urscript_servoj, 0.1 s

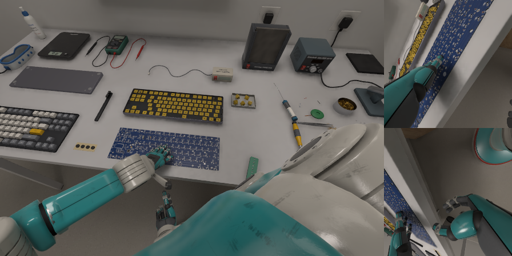R joints 11 15 -87 95 -44 -97 -73, 216 -48 1, 94 -35 0, 0 0 -100, 28, tips 10 12 82, 16 50 83, 4 49 83, -6 27 43, -14 26 39. L joints 62 10 -104 85 34 -45 45, 290 -74 -5, -6 8 -99, -60 79 10, 23, tips 37 -68 49, 18 -97 61, 3 -106 61, -12 -98 61, -26 -80 58. Torso joints 348. Head -38 56. Camera 96 -44 476, 44 -34 -83, -61 -79 0
servoj([0.1980, 0.2599, -1.5103, 1.6655, -0.7606, -1.6962, -1.2738]) # right
rq_move(144) # right
set_thumb([0.010, 0.012, 0.082]) # right
set_index([0.016, 0.050, 0.083]) # right
set_middle([0.004, 0.049, 0.083]) # right
set_ring([-0.006, 0.027, 0.043]) # right
set_little([-0.014, 0.026, 0.039]) # right
servoj([1.0804, 0.1776, -1.8218, 1.4841, 0.5918, -0.7885, 0.7901]) # left
rq_move(162) # left
set_thumb([0.037, -0.068, 0.049]) # left
set_index([0.018, -0.097, 0.061]) # left
set_middle([0.003, -0.106, 0.061]) # left
set_ring([-0.012, -0.098, 0.061]) # left
set_little([-0.026, -0.080, 0.058]) # left
set_torso([0.348])
set_head([-0.6619, 0.9790])

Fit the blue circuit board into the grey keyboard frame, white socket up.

servoj([0.1980, 0.2601, -1.5103, 1.6671, -0.7606, -1.6973, -1.2748]) # right
rq_move(143) # right
set_thumb([0.010, 0.011, 0.082]) # right
set_ring([-0.006, 0.026, 0.043]) # right
servoj([1.0559, 0.2731, -1.8310, 1.6318, 0.5197, -0.8429, 0.8420]) # left
rq_move(178) # left
set_index([0.018, -0.094, 0.065]) # left
set_middle([0.003, -0.099, 0.070]) # left
set_ring([-0.012, -0.095, 0.065]) # left
set_little([-0.026, -0.081, 0.056]) # left
